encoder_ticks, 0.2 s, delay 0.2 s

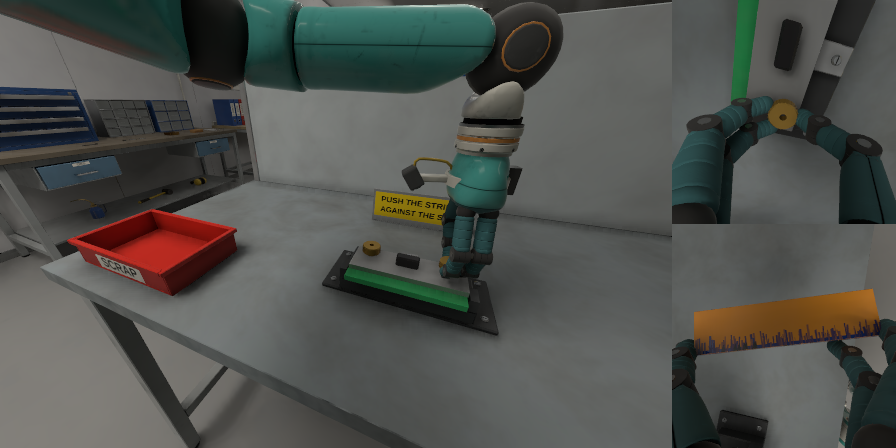R joints 96 38 -82 96 -110 101 45, 509 -125 166, 30 -42 -86, -84 -54 -3, 126, tips 0 -88 138, 12 87 138, -12 51 150. L joints 77 43 -68 91 80 -87 -87, 482 113 73, -1 -1 -100, 86 51 -1, 16, tips 0 18 144, 12 -18 146, -12 -13 145. Torso joints 483. Base. Head 41 27. Camera 178 60 267, 66 59 -46, 66 -75 0
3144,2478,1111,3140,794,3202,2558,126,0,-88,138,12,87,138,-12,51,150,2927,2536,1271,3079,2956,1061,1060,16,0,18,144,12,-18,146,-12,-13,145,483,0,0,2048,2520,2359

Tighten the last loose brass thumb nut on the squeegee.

3146,2478,1111,3142,795,3204,2560,125,0,-74,144,12,66,147,-12,51,151,2940,2546,1248,3090,2969,1071,661,1,0,-9,130,12,6,135,-12,4,137,482,0,0,2048,2518,2359
